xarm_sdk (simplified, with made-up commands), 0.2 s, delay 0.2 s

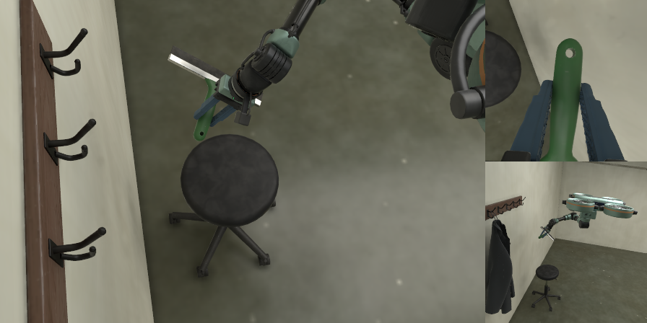R 539 -78 1098, 52 -8 -85, 79 -32 51, 29. Camera 627 486 2102, -13 -40 -91, -98 20 6
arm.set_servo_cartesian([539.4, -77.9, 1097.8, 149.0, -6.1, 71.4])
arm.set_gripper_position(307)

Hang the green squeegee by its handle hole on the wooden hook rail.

arm.set_servo_cartesian([539.4, -77.9, 1139.7, 149.0, -5.9, 71.4])
arm.set_gripper_position(0)
